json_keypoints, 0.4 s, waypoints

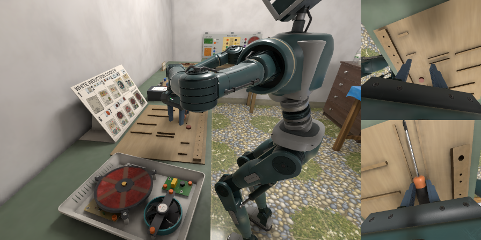R 470 144 821, 1 -1 -100, -83 -55 0, 28. L 319 366 903, 1 0 -100, 100 6 1, 48. Base. Camera -173 859 1275, 61 -64 -47, -73 -68 -1
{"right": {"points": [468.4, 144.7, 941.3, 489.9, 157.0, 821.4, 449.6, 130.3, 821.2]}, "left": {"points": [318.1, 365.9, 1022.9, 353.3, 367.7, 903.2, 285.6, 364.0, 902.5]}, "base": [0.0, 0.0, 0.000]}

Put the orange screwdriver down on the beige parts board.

{"right": {"points": [468.6, 144.6, 938.8, 484.7, 153.4, 818.9, 455.2, 133.8, 818.8]}, "left": {"points": [317.9, 367.5, 1021.8, 352.0, 370.5, 901.9, 284.3, 365.9, 901.7]}}
